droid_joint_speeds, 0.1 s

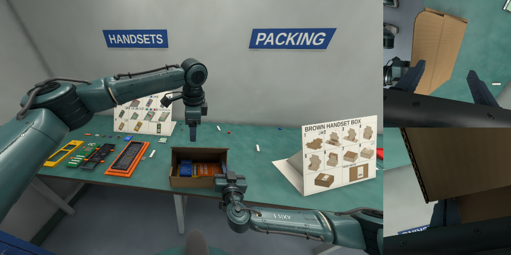R joints 44 40 -92 116 -42 -81 101, 486 -129 106, 99 -1 -11, 1 100 1, 2. L joints 100 13 -86 80 92 -95 -22, 506 9 272, 13 0 -99, 99 1 13, 75. Torso joints 366. Base. Camera 117 3 552, 82 2 -57, 3 -100 0

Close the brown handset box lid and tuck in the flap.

[0.00, 0.00, 0.00, -0.01, 0.01, 0.01, 0.01, 1.00, 0.00, -0.07, -0.02, -0.12, 0.01, -0.05, -0.11, 0.32, 0.000, 0.000, 0.000, 0.00]
